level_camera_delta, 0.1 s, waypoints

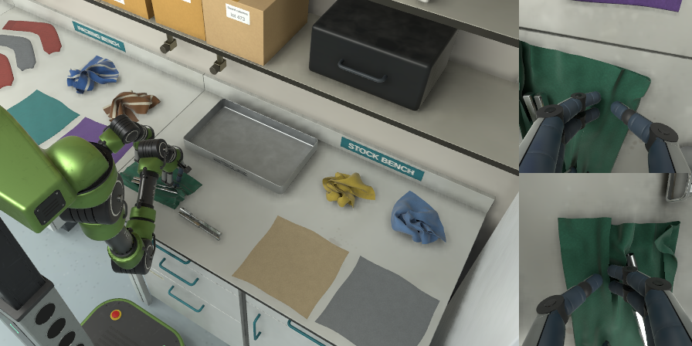R -314 1415 1134, -1 100 -1, -54 -2 -84, 6, tips 0 -13 146, 12 11 146, -12 11 146. L -425 1416 1234, -1 100 -1, 48 2 88, 13, tips 0 15 145, 12 -14 147, -12 -14 147. Base. Camera 1437, -1 77 64, 100 1 0

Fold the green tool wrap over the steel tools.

R500500500500500501501t500500500i500501500m500500500 L500500500500499500501t500501501i500500500m500499500 B500500500
